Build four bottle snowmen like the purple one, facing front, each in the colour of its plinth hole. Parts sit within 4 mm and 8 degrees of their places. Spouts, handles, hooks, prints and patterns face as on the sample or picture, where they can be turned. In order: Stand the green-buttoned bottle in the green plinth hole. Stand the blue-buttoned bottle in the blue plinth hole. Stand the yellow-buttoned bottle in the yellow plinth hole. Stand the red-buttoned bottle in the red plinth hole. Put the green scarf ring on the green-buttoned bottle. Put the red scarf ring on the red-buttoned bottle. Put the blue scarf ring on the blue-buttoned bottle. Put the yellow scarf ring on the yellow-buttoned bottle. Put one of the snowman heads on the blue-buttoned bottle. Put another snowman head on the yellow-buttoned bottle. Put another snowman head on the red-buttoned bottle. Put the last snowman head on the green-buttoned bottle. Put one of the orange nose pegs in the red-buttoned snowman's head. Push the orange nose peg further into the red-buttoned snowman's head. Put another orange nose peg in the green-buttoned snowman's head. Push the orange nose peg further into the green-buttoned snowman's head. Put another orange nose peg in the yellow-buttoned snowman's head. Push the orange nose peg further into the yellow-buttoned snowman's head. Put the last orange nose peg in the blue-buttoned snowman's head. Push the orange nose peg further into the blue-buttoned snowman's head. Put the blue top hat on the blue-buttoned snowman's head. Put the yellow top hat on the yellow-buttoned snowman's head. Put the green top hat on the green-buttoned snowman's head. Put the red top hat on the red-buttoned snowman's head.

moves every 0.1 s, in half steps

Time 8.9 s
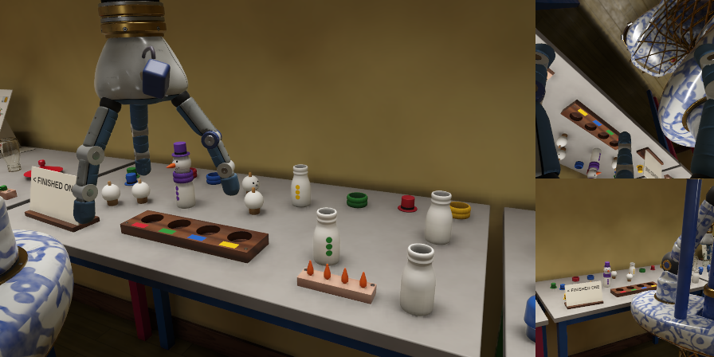C518 R470533356500600500400500509142t500418647i571541647m429541647e395451330

hold
R502496500
R506486502498502496500e495494512
R515470507495504490500e488484533
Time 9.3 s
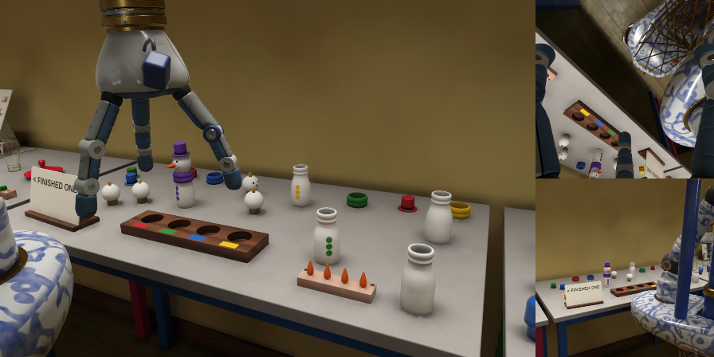C518 R471531357502600499400502510142t500418647i571541647m429541647e395451331

R523454514491506487500e486474555
R532444526489508485500e487470575
R539442539489508485500e496468592
R546450553487506487500e509472606
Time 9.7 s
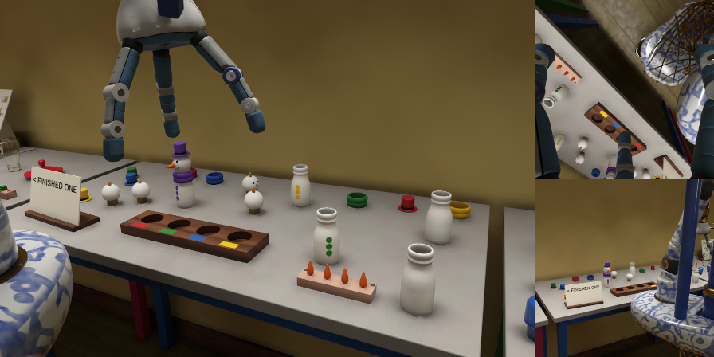C518 R479519363513599490402514514142t500418647i571541647m429541647e393444347

R555468566487504491500e529478610
R559494578492502497500e549486607
R564520582496500502500e569496596
R564546582502498506500e581506579
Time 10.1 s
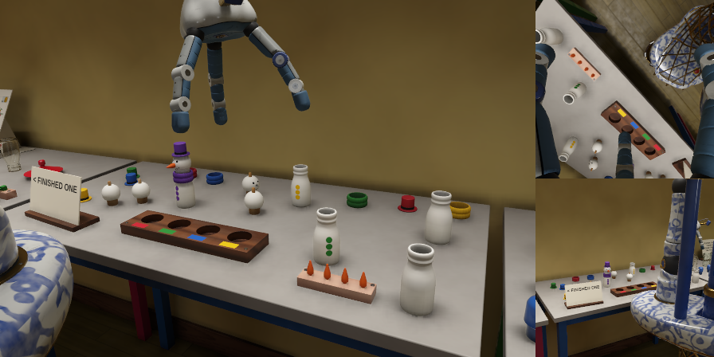C518 R492520380513598484402516514142t500418647i571541647m429541647e404441370

R558562580509498509500e588516558
R549572569513500513500e588522534
R540568557517500513500e581524519
R531558546517502511500e567522506
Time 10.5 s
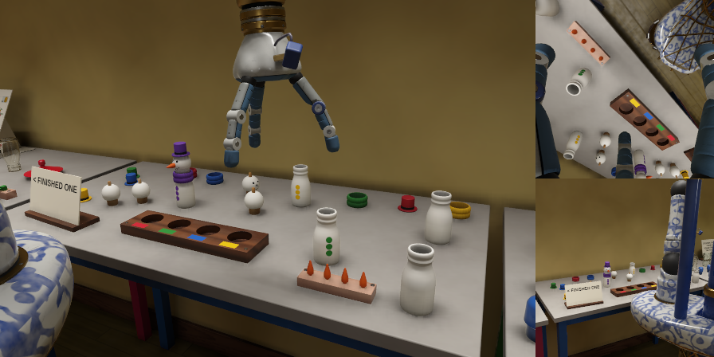C518 R502535395503600494401504515142t500418647i571541647m429541647e424446379

R522542535515502507500e548518499
R513526521510502503500e528510496
R505510508506500502500
R500502500
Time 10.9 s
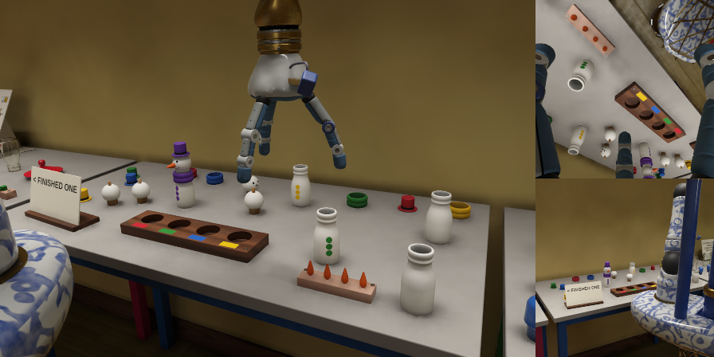C518 R504540399500600500401500516142t500418647i571541647m429541647e431449379

hold
hold
R511506517500502500500t500501500i499500500m501500500
R527516536500504500500t500507500i494497500m506497500
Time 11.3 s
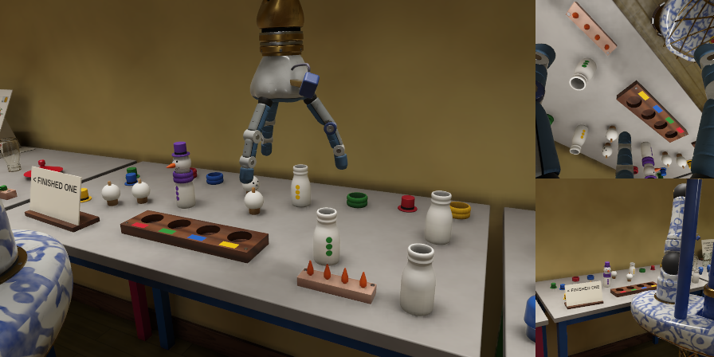C518 R506541401500600500402500517142t500419647i570541647m430541647e432449379

R542530553500504498500t500512500i490494500m510494500
R550540563500504498500t500511500i491494500m509494500
R555546568500504500500t500509499i491495499m509495499
R555552566500504500500t500506500i491495500m509495500
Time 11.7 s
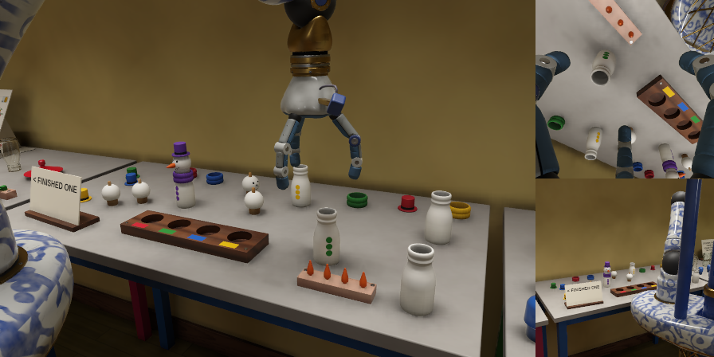C518 R517550415499600500402499520117t500433647i557533647m443533647e445458387

R546554557t500505500i490495500m510495500
R535552544502502498500t500505500i490494500m510494500
R522546527t500507500i490494500m510494500
R511536513t500508500i490494500m510494500
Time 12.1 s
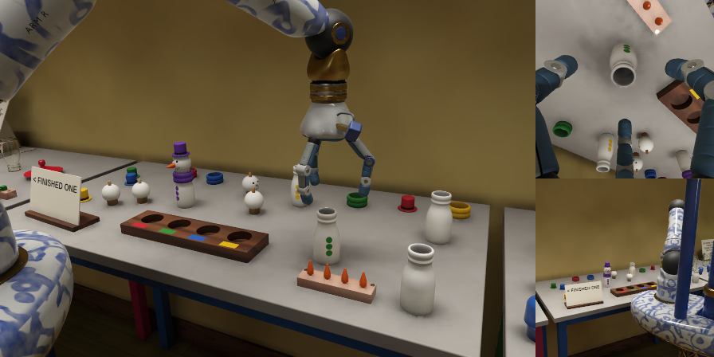C518 R524561423499600500402499522093t500441647i545526647m455526647e454468393

R504518506500500498500t500508500i490494500m510494500
R502504502t500508500i490494500m510494500
Rt500508500i490494500m510494500
Rt500508500i495497500m505497500
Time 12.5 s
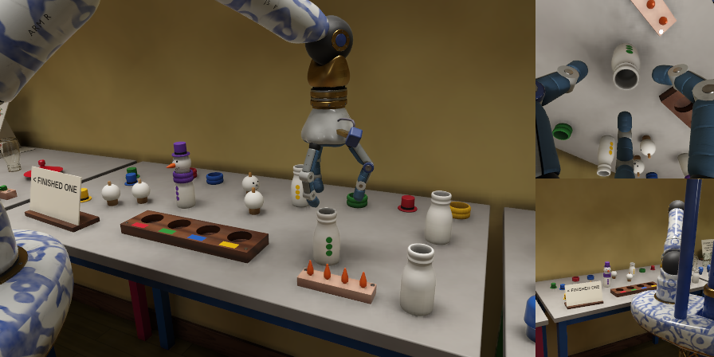C518 R524563424500600500402500522068t500451647i534519647m466519647e455469394

Rt500511500i495497500m505497500
Rt500512500i496498500m504498500
Rt500502499i498499499m502499499
Rt500506498i489494497m511494497
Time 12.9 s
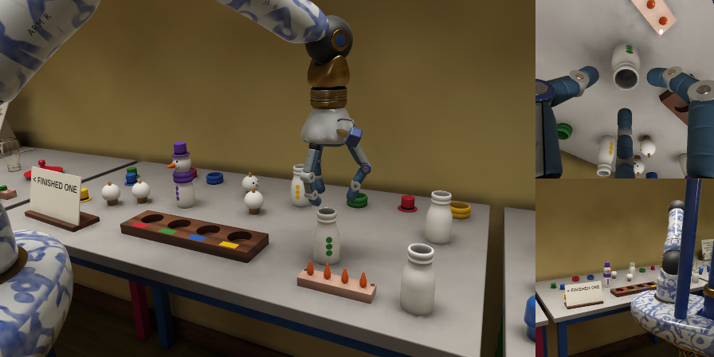C518 R524562424500600500402500522056t500460646i529517646m470517646e455469394

R500502500500502500500t500504500i499500500m501500500
R498506502500512500500t500504501
R496512502500520500500t500499501i503501501m497501501
R496514502500526500500t500501500i502501500m498501500
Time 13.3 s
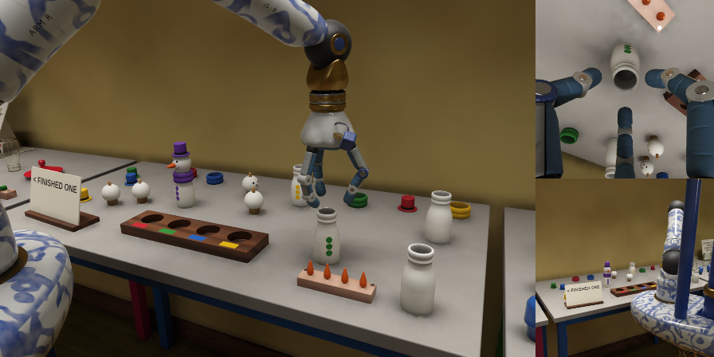C518 R524564424500600500405500532051t500464647i528516646m472516646e455469394

R498516502500528500500
R500516500500524500500t500502500
R500516500500516500500
R500516500
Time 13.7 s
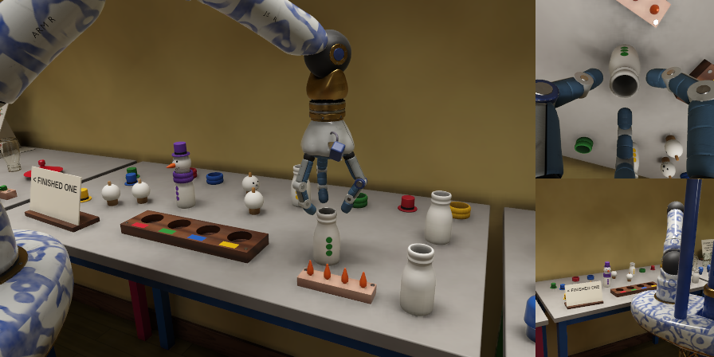C518 R524568424500600500411500546051t500466647i529517646m471517646e456470396

R500516500
R500514500
R500514500
R500516500
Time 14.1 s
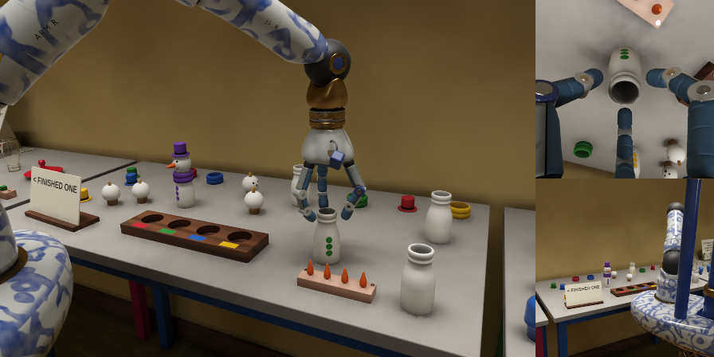C518 R524571424500600500411500546051t500466647i529517646m471517646e457471396

R500516500
hold
hold
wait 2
R500500498t500503500i498499500m502499500
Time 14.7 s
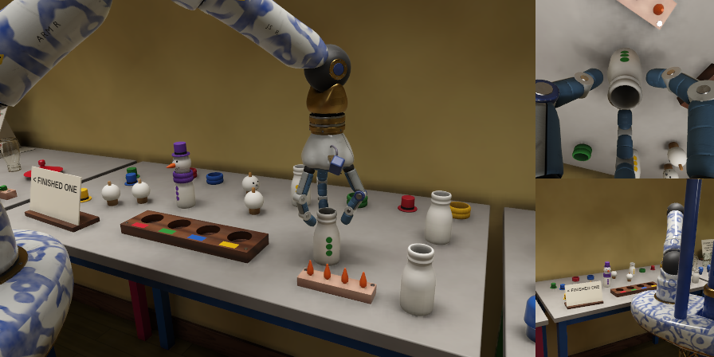C518 R524573424500600500411500546051t500466647i529517646m471517646e457472397

R500500498500502498500t500505500i496498500m504498500
Rt500505500
R498500500500500500500t500505500i496498500m504498500
R500500500t500505500i496498500m504498500
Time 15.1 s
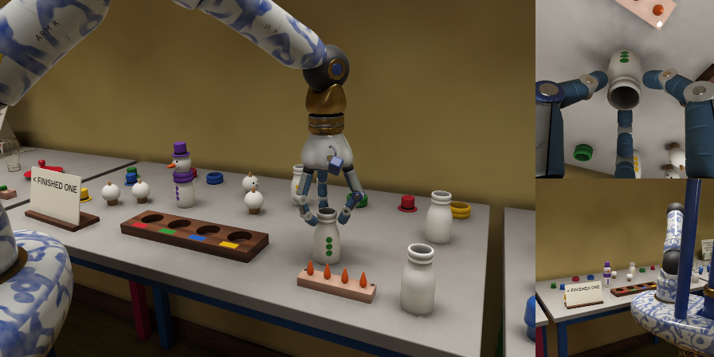C518 R523573424501600500412501547042t500472647i525515646m475515646e457472397

Rt500505500i497498500m503498500
Rt500505500i497498500m503498500
R500498500t500505500i497498500m503498500
R500492500t500505500i497498500m504498500
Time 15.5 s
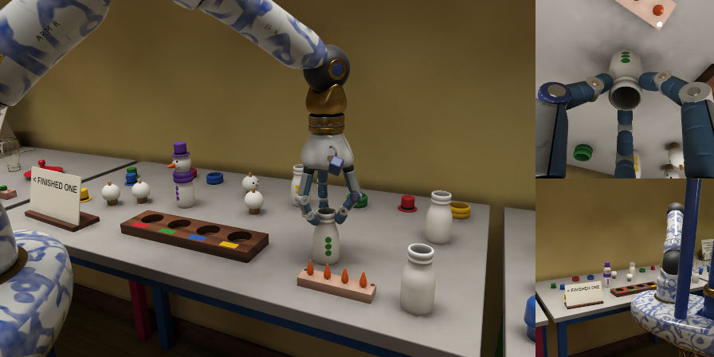C518 R524573424500600500412500547033t500478647i522513646m478513647e457472397

R500486500t500499500i496498500m499500500
R500480500t500507497i491494496m509494496
R500478500t500516492i482489490m519488490
R500484500t500517492i482489490m521488489
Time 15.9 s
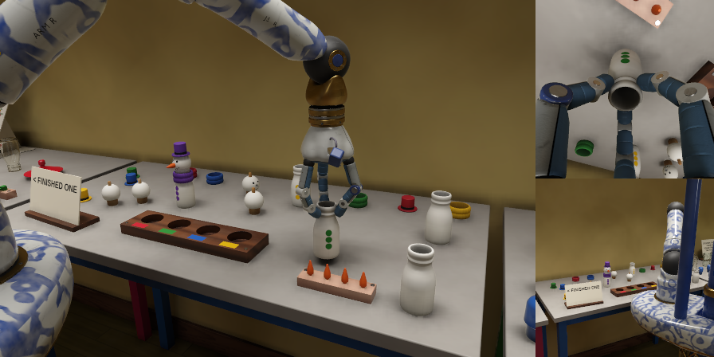C518 R524569424500600500412500547029t500479646i520511646m479512646e456471396

Rt500515493i483491491m519489490
hold
hold
R490478503
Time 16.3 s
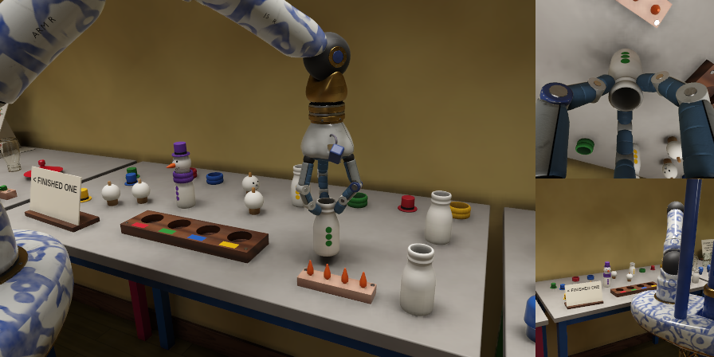C518 R523568424500600500412500547029t500480646i519511646m479512646e456470396

R477456510
R451452521500506500500
R428456533500512500500
R410464540500516500500t500516493i482490490m520489490
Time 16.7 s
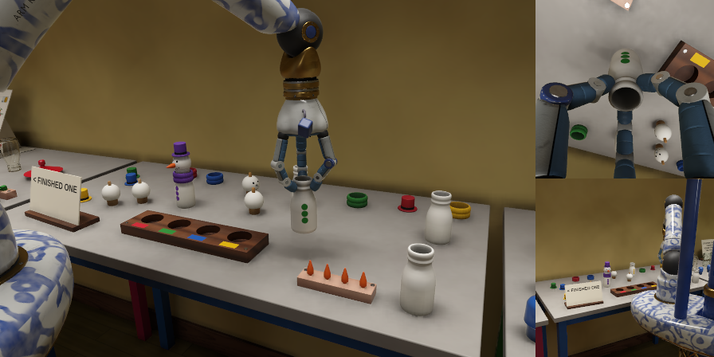C518 R511558430501600500414501552029t500480646i519511646m479512646e447462396

R403474543500518502500t500518492i479489489m522487488
R401484543500522502500t500520490i477487486m524486486
R399488543500526502500i476486485m526485485
R399490545500526502500
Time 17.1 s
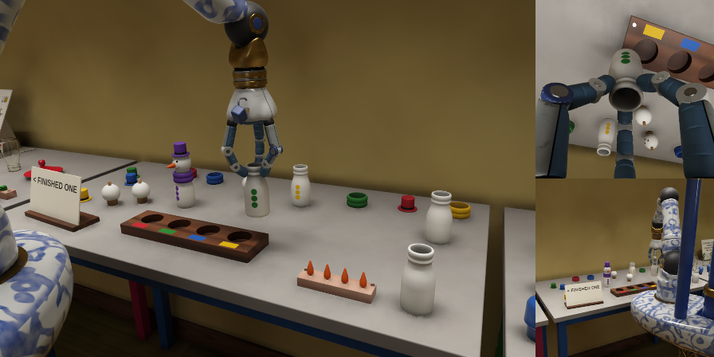C518 R489555439501600500425501566028t500480646i519511646m480512646e433454397

R401494545500526502500
R401498545500526502500
R399500545500524502500
R401506543500522502500
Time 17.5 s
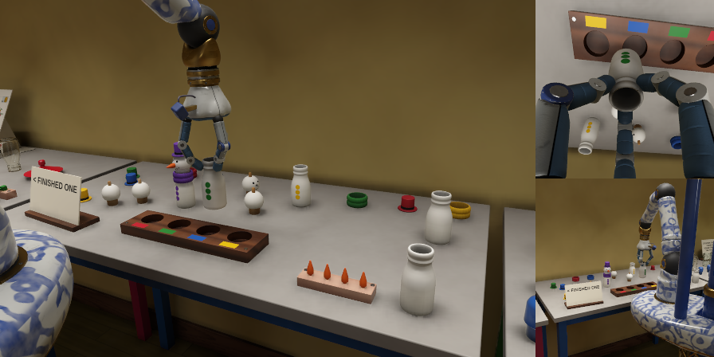C518 R467554449501600500439501579028t500480646i519511646m480512646e421449398

R403514543500520500500
R416524538500516500500
R432532531500510502500
R459536519502506502500t500517491i478489487m522486487
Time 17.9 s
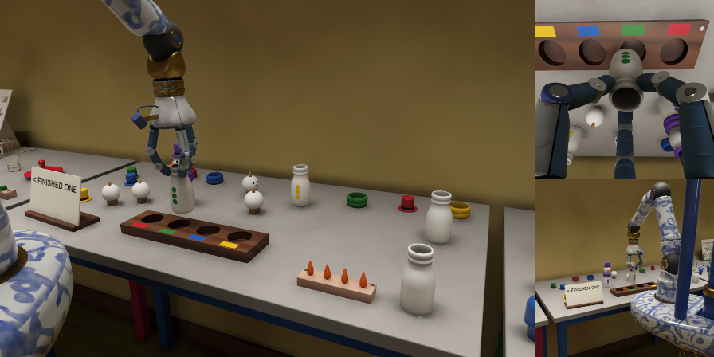C518 R450560457501600499447501585028t500480646i519511646m480512646e416449401

R482534507t500515493i481490490m520488489
R494520502t500517492i479489489m522487488
R498506500t500514494i483491492m518489491
Ri483491491
hold
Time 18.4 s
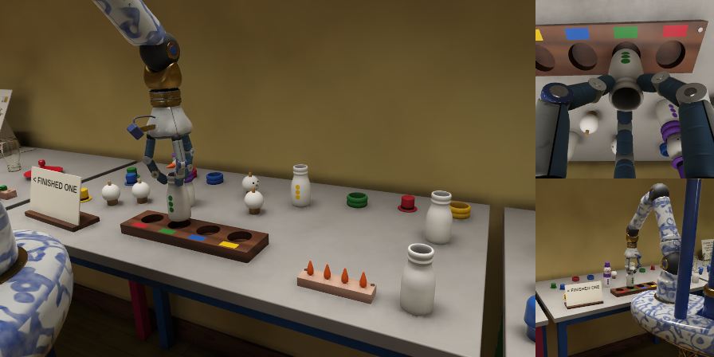C518 R449564457500600500448500585028t500480646i519512646m479512646e416450403

hold
R498504498
R498508496
R498510496498500500500
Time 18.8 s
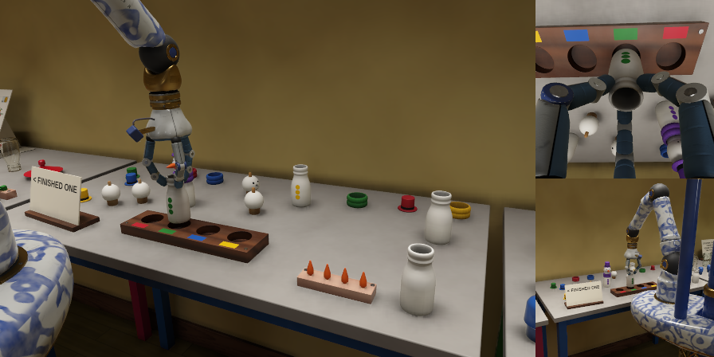C518 R448565457500600500448500585028t500480646i519512646m479512646e416450403

R498510496
R498512498
R500514500
R500516500
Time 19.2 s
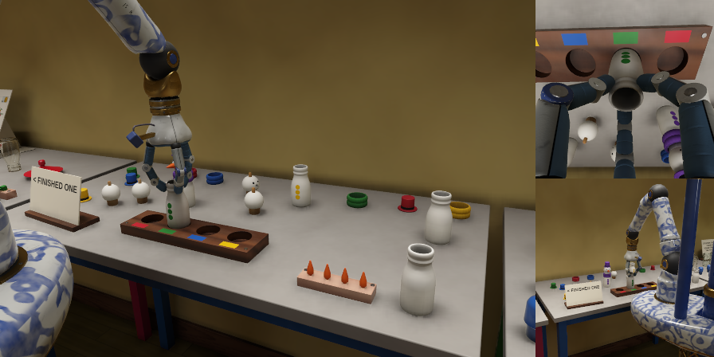C518 R448568456500600499448501585028t500480646i519512646m479512646e417451405

R500518500
R500516500
R500514500
hold
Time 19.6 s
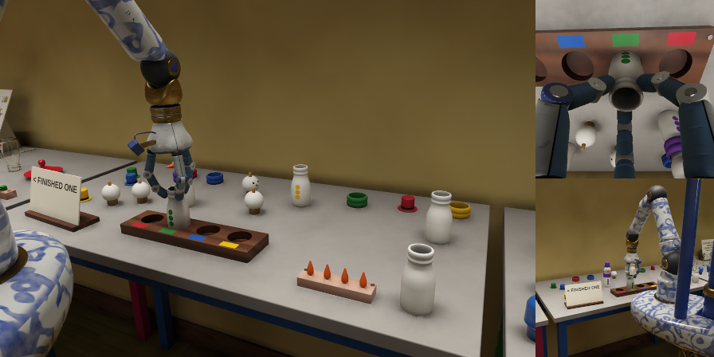C518 R448572456500600499448501585028t500480646i519512646m479512646e418452407

Rm519490490
R500500500
hold
Rt500511495i487493493m514492493
Rt500504498i495497498m505497498
Rt500499500i500501500m499500500
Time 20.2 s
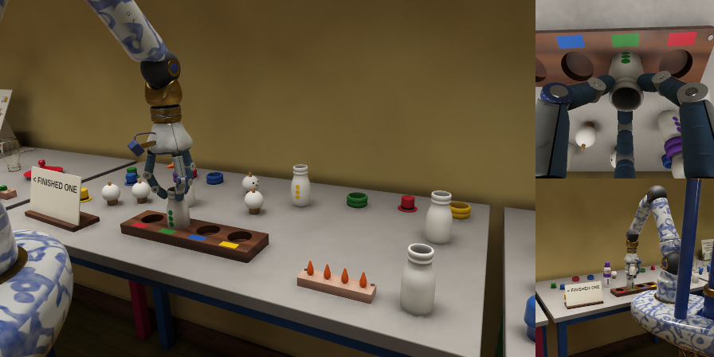C518 R448572456500600499448501585031t500479646i520512646m478513646e418452407

Rt500499500i501501500m499500500
Rt500498500i501501500m499501500
Rt500498500i502501500m499501500
R500496498t500493500i505503500m495503500
R504474496t500490500i508504500m492504500
R511452491500504500500t500491500i506503500m494503500
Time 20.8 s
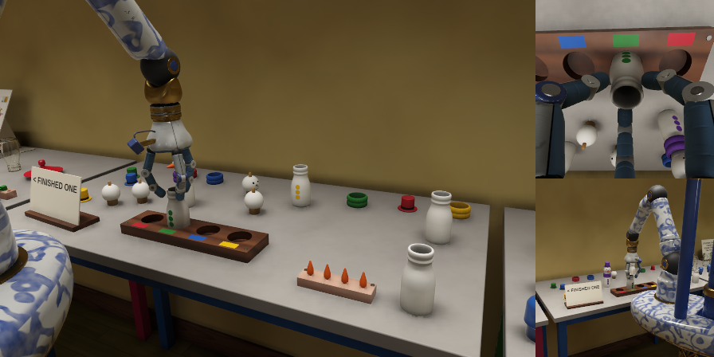C518 R448570456500600499448501585044t500471646i526515646m473516646e418451405

R529444478500524500500m497501500
R546448467500548500500
R554460462500564500500
R551472460500572500500
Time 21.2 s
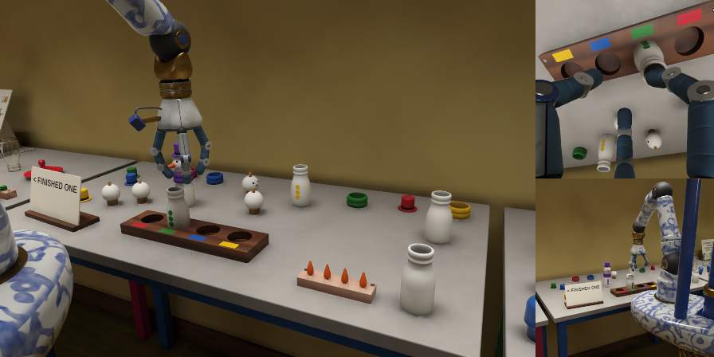C518 R457559449500600500477500597052t500466646i529517646m470517647e416448399

R548480465500574500500
R544486467500574500500
R540490469500574500500
R540490469500574498500
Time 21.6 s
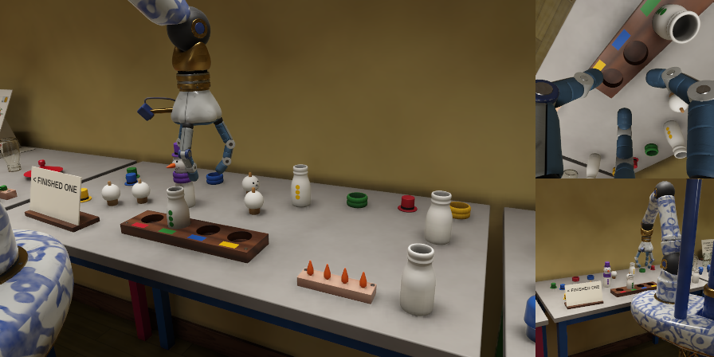C518 R467555442499600500533500594052t500466646i529517646m470517647e417447397

R538492469500574498500
R538492469500574500500
R538492471500574500500
R538494471500574498500
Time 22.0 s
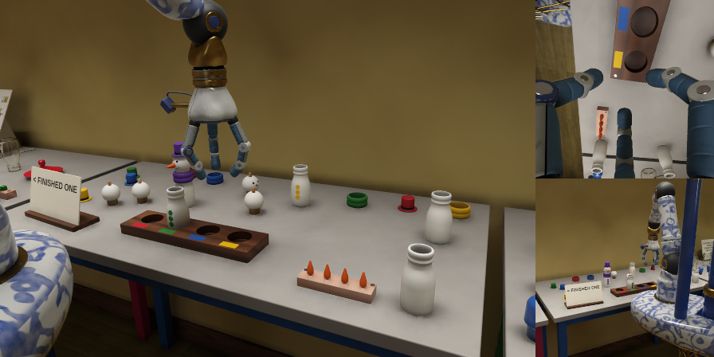C518 R475554435500600500579500561052t500466646i529517646m470517647e418448397

R538496471500576498500
R540496469500576500500
R542496469500574500500
R544498467500574498500
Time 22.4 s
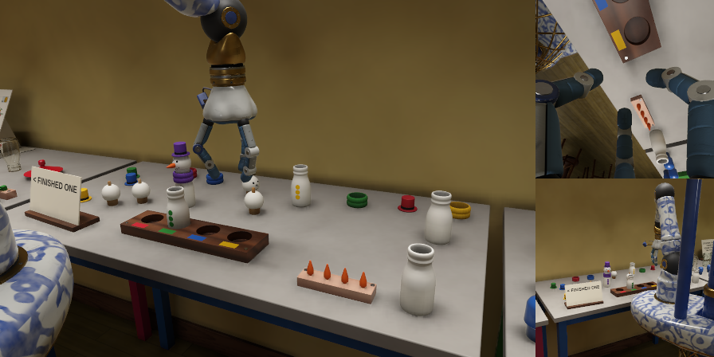C518 R484553429500600500600500508052t500466646i529517646m470517647e421449398

R546500465500574498500
R548506463500572500500
R550516463500564500500
R548526463500552498500
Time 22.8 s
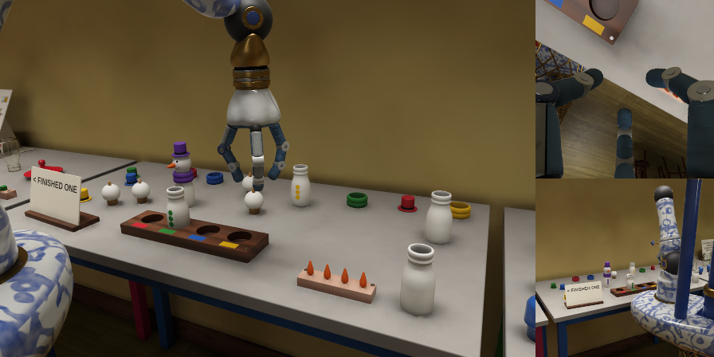C518 R494554421500600500590500456052t500466646i529517646m470517647e426453402

R534532474500534498500
R517532487500516498500
R506520496500506498500
hold
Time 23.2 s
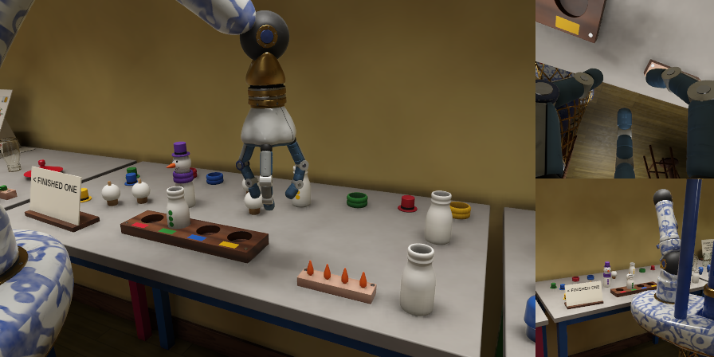C518 R500561417500600500581500441052t500466646i529517646m470517647e431456404

hold
hold
B500498500
B499493500
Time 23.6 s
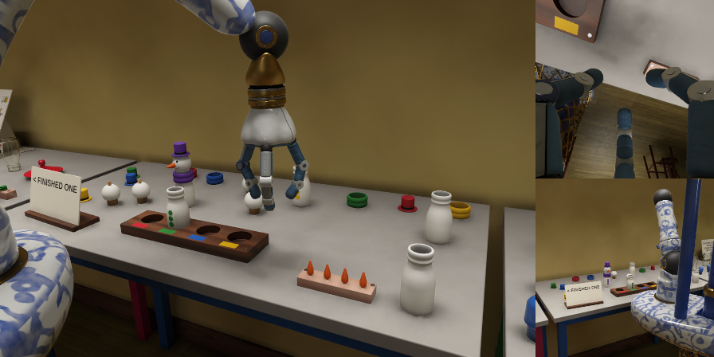C518 R500560417501600500581499441052t500466646i529517646m470517647e431456404

B497485500
B495477499
B494470499
B493465499
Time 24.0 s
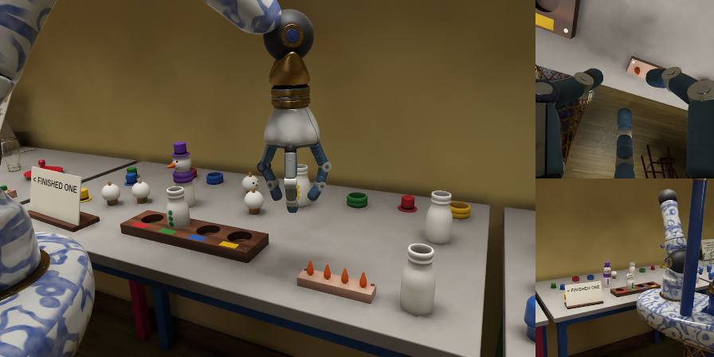C518 R511560413501600500581499441052t500466646i529517646m470517647e440456402

B492461500
B491457499
B491455499
B491454499
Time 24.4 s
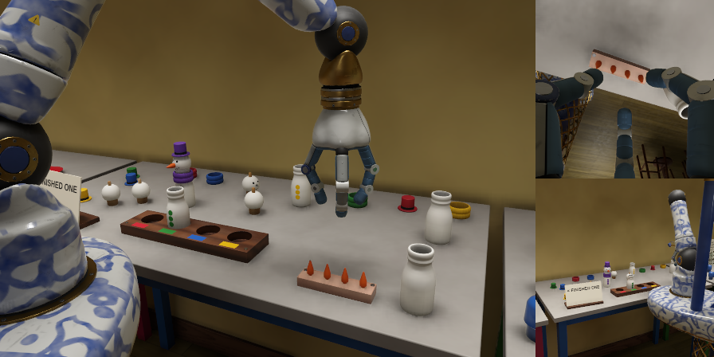C518 R530561408501600500581499441052t500466646i529517646m470517647e458456396

B491456499
B492458499
B493461499
B493466500
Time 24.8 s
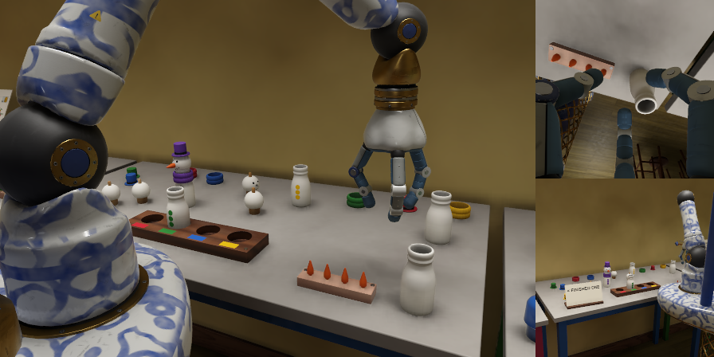C518 R548561402501600500580499441052t500466646i529517646m470517647e477456391

B494472500
B496479500
B498487499
R498500500 B499494499
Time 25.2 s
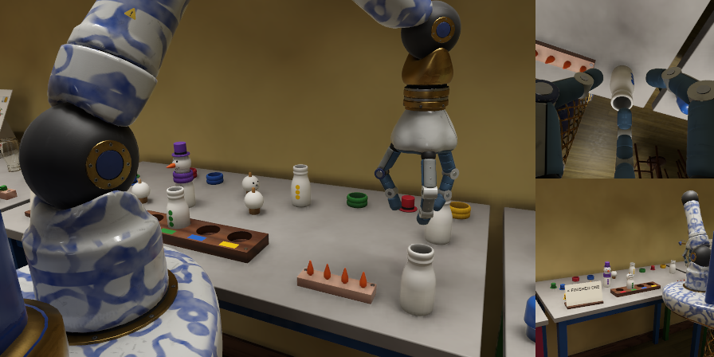C518 R556561400501600500580500440052t500466646i529517646m470517647e486456388

hold
hold
hold
hold
R495502480504516502500
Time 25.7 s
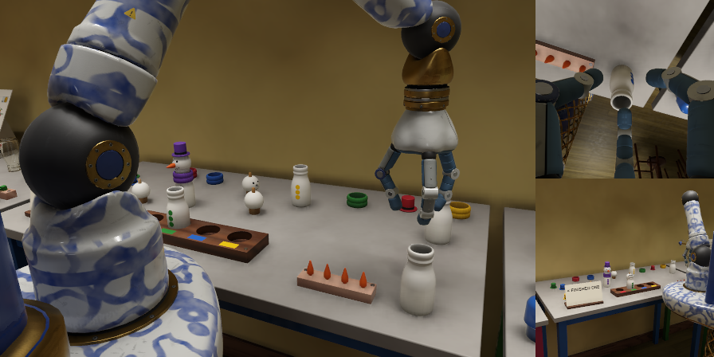C518 R555561399501600500580499440052t500466646i529517646m470517647e486456388

R489506461508534503500
R489510449511550507500
R489518449511560509500
R491534462511552507500
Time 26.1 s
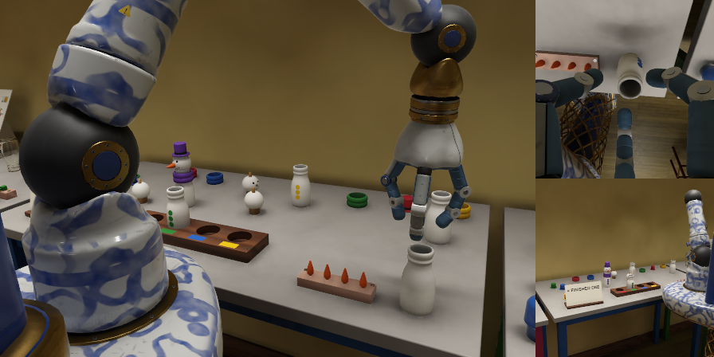C518 R553563390497600508555508417052t500466646i529517646m470517647e488455384

R495546478506536506500
R497546492502518504500
R500536498
R500518500
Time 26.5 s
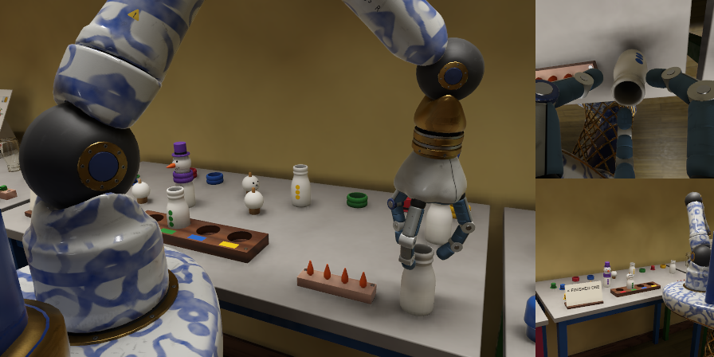C518 R552573387496599511539512409052t500466646i529517646m470517647e493458385

R500506500
hold
hold
R502498500t500503500i498499500m502499500
R504498502502502500500t500505500i496498500m504498500
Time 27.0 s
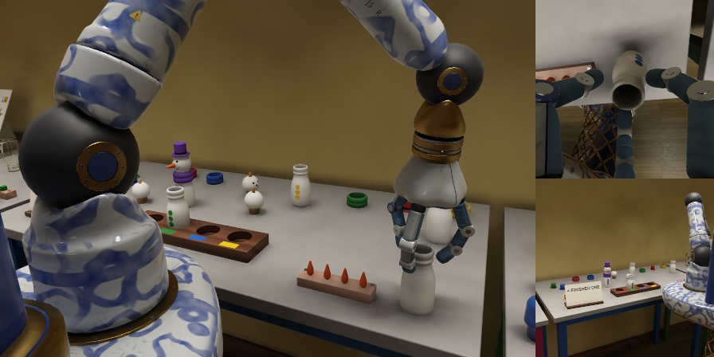C518 R552573387496599511540512409049t500468646i528516646m471516647e493458385

Rm504498500
R502500500500500500500t500505500i497498500m504498500
Rt500505500i497498500m504498500
Rt500505500i497498500m504498500
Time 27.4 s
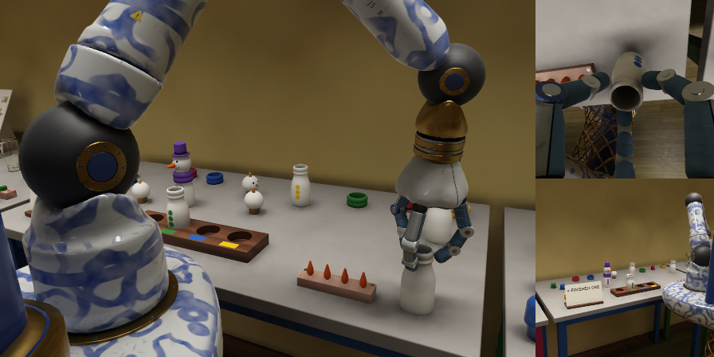C518 R553573387496599512539512409038t500474646i524514646m476514647e494458385

Rt500505500i497498500m504498500
R500498500t500505500i497498500m504498500
R500492500t500505500i497498500m504498500
R500486500t500503499i496498499m505497498
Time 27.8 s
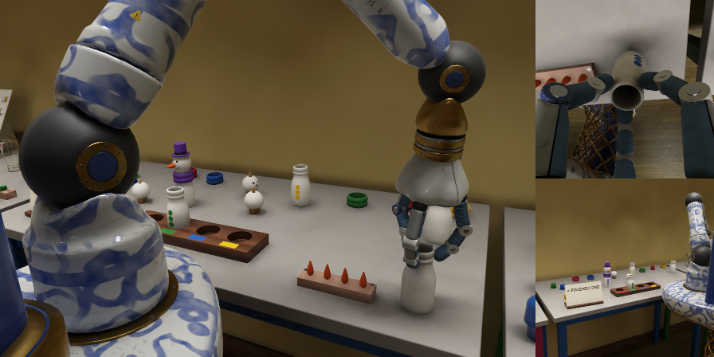C518 R553572387496599512539512409032t500479647i522513647m479513647e493458385

R498480500t500511495i485492493m515491492
R498478500t500518490i476486486m524486485
R500484500t500520489i474485484m525485484
Rt500519490
